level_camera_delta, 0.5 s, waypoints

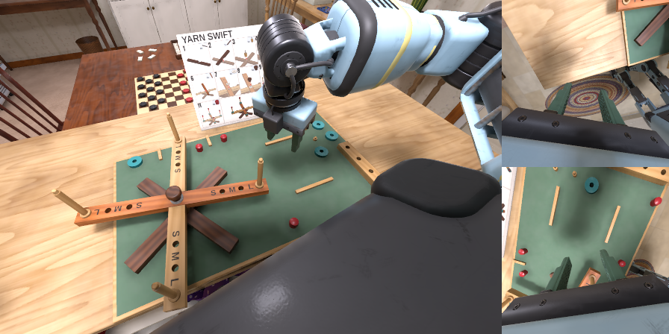R 74 329 342, 13 98 16, 79 0 -61, 54. L -458 241 6, 0 100 0, 99 0 -16, 50. Base. Head -30 51. Camera 1305, 0 78 62, 100 0 0

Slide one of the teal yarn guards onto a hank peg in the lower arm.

R607552655509500493500 L500499500500500500500 B500500500 E500500
